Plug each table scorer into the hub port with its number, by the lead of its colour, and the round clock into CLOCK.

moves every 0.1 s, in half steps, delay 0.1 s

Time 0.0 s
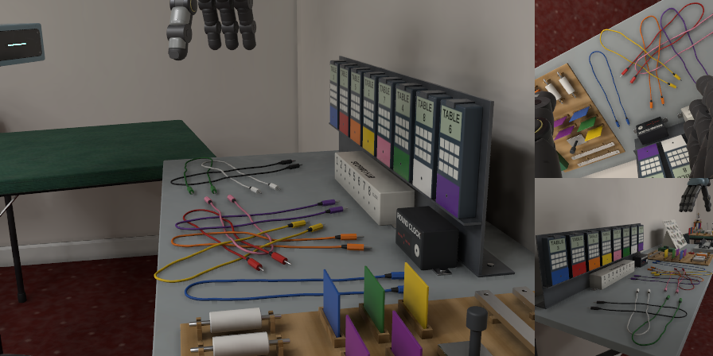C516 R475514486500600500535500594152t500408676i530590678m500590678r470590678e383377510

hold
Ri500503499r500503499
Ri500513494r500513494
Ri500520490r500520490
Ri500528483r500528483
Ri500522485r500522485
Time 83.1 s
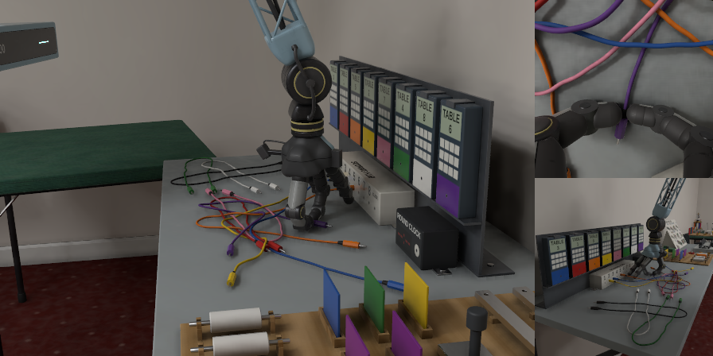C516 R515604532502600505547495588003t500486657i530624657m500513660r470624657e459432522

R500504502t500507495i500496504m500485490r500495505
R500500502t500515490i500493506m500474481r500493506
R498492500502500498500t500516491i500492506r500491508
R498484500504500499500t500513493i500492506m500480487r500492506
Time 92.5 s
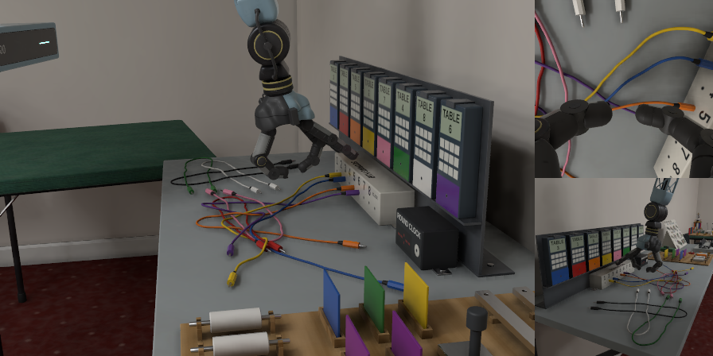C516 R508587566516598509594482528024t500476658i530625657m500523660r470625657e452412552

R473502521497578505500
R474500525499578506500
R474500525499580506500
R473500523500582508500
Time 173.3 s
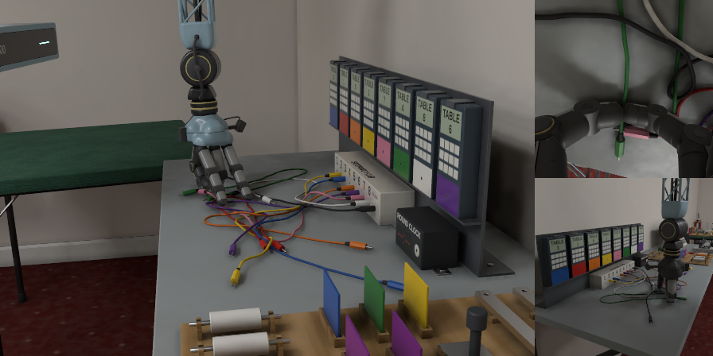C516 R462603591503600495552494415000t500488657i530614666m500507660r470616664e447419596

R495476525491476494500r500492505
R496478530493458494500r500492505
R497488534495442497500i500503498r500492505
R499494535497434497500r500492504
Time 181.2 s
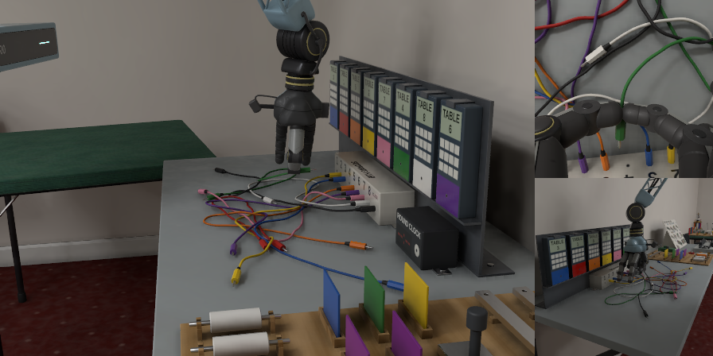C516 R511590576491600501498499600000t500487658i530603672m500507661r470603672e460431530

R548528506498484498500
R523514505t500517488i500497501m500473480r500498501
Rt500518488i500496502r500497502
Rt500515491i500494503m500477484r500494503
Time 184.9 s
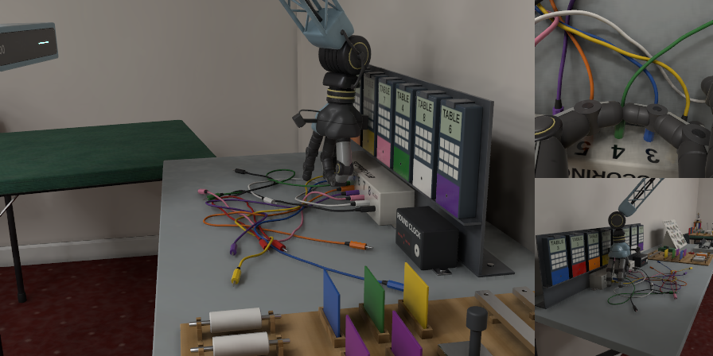C516 R530597578491600497477501597000t500488659i530595676m500507661r470593677e467448534

R498498500
R496498499t500520485r500502500
Rt500514490i500508496m500478483r500509496
R498498502t500502496i500518490m500496493r500514493
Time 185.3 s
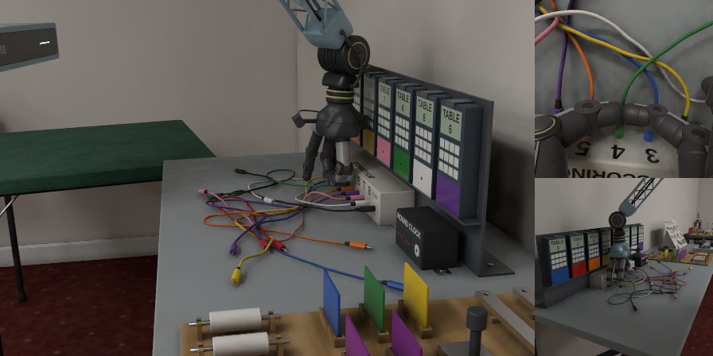C516 R530597578492600497477501597000t500487659i530595676m500507661r470594676e467447534

R498496502t500493500i500522486m500509498r500520488
Rt500491500i500520486m500512499r500525483
R498494500t500491500i500514489m500513501r500520485
R497494497t500495499m500506501r500511491
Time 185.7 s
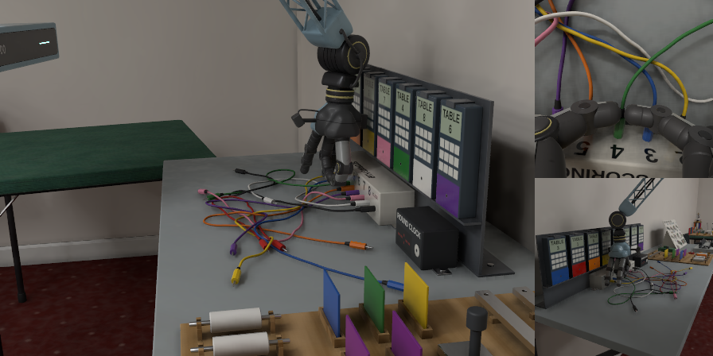C516 R530597578492600498477500597007t500483658i530616664m500513659r470615665e467446534

R492486498t500499499i500505496r500503497
R486480497
R484480497m500499500e492480488
R484484497r500503497
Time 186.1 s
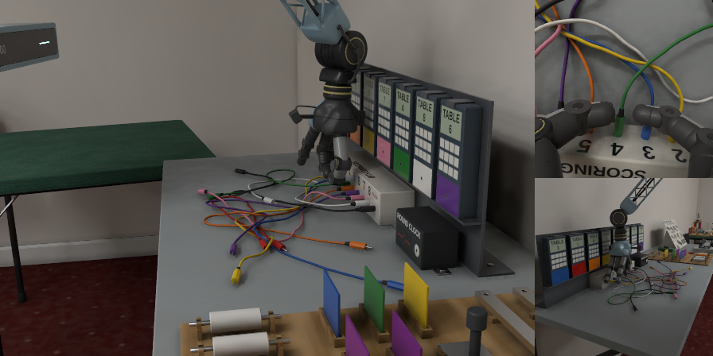C516 R528594578492600498478500597017t500479657i530625657m500520660r470623658e465443533

R488492499
hold
hold
hold
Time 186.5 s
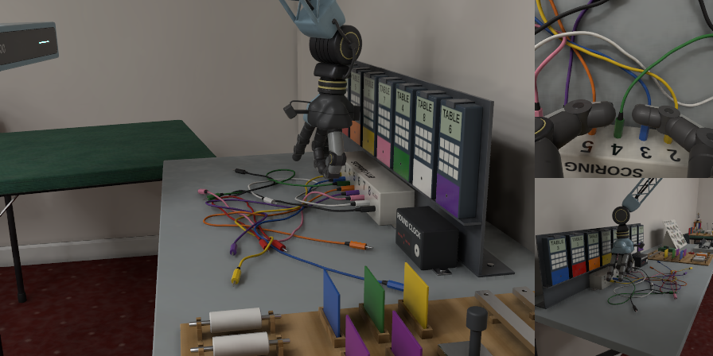C516 R526592577492600498478500597016t500479657i530625656m500519660r470623659e464441532

R478490497500492500500
R451482498502482498500
R414476502503460497500
R385478510505438497500
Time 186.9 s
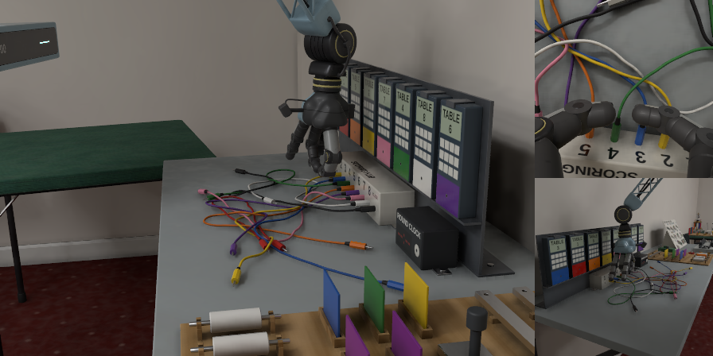C516 R522590577492600498472500596016t500479657i530625656m500519660r470623659e463437531

R372486524507420497500e470446479
R373496532508414500500e477464483
R379510531508414502500e488482489
R393520530508420502500e497496495
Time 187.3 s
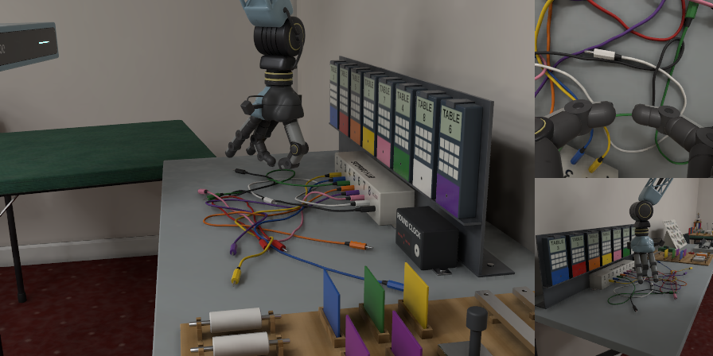C516 R497587581496600499427497569016t500479657i530625656m500519660r470623659e457425527

R428534521506440501500e509518498
R463542511504464501500e516534501
R489530504502484502500r500503497
R498512500
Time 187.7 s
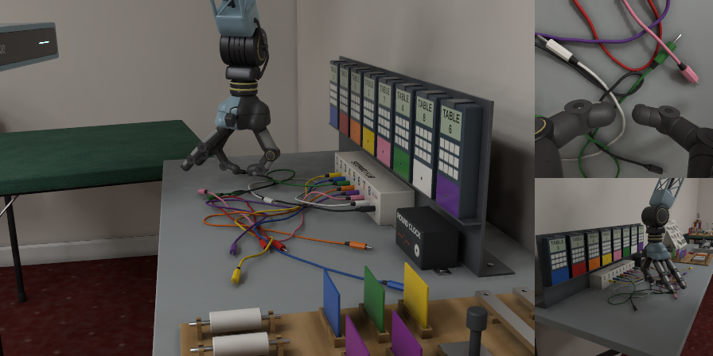C516 R481594586496600501405495530016t500479657i530625656m500519660r470623659e458427528

hold
hold
R505500515500508500500
R510500531500514500500
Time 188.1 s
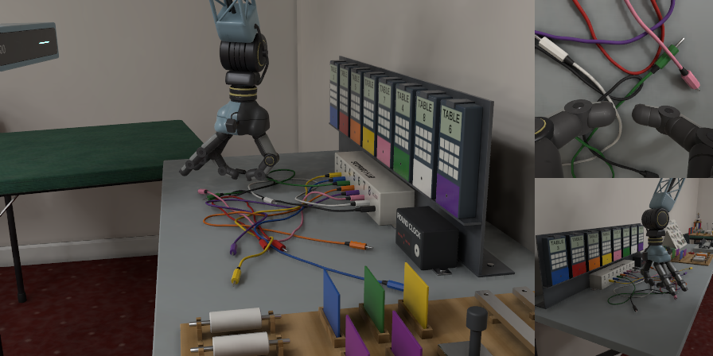C516 R480595586495600502404494528016t500479658i530625656m500519660r470622659e458429527

R517502553500522500500
R521506564500526500500
R519512555500522500500
R512518537500514498500
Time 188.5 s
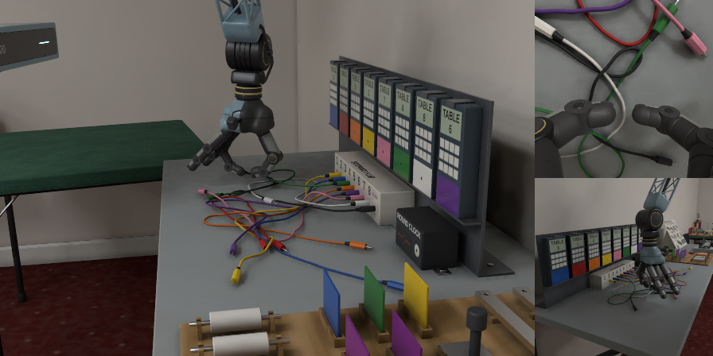C516 R484596595495600502409494542016t500479658i530625656m500519660r470622659e461430535

R506524520500508498500
R504528511
R501528504500502500500
R500524500
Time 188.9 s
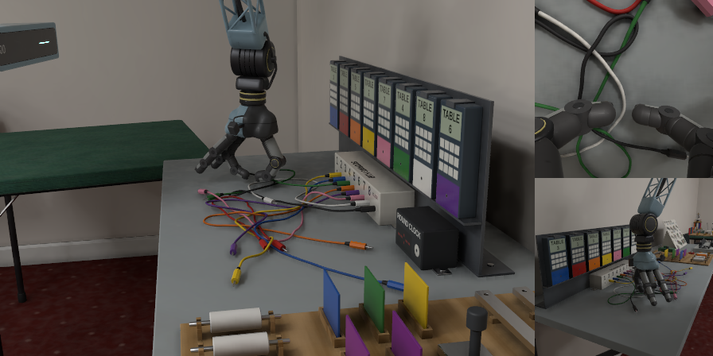C516 R486601601496600502413495548016t500479658i530625656m500519660r470622659e463434541

R500514500
R500506500
Rt500500501
hold
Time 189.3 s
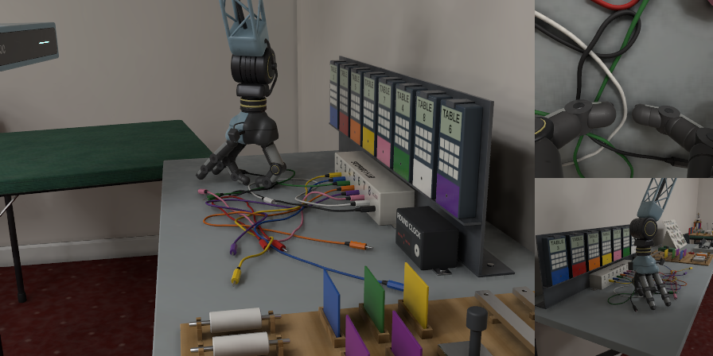C516 R486604601496600502413495549016t500480657i530625656m500519660r470622659e464436542

Rm500499500r500502498
Rt500504501m500496500
hold
Rm500496500r500503497
Rt500503501m500495500
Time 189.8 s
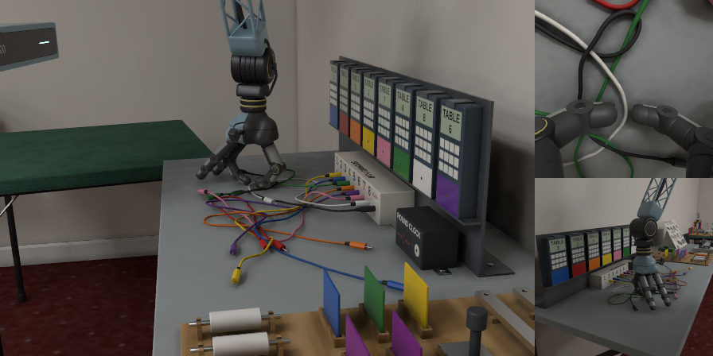C516 R486603601496600502413495549011t500482657i530625656m500516660r470621660e464436543

Rt500503501
Rt500503501m500495501
Rt500504500m500495500
Rm500495500
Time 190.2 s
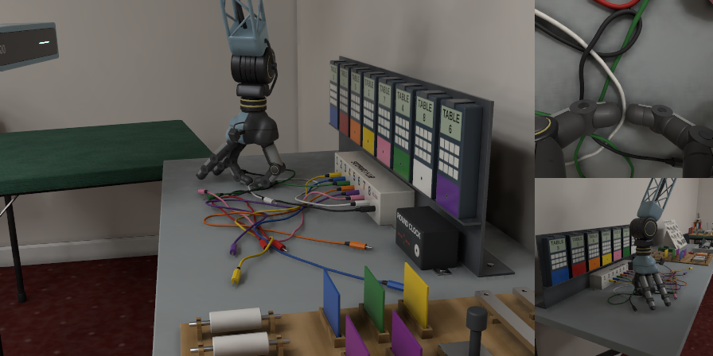C516 R486603601496600502413495549004t500484657i530625656m500511660r470621661e464436543

Rt500504501m500495500
Rm500495500
Rt500499501m500494500
Rt500501499i500498502m500496497r500503497
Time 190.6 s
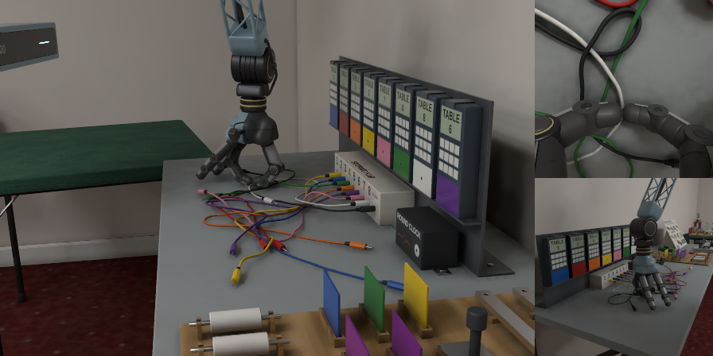C516 R486603601496600502413495549000t500487658i530625656m500508661r470621661e464436542

Rt500503498i500493506m500495496r500499501
Ri500493506m500495497r500497502
R500502500i500493506r500496503
R498500502i500492506r500496503
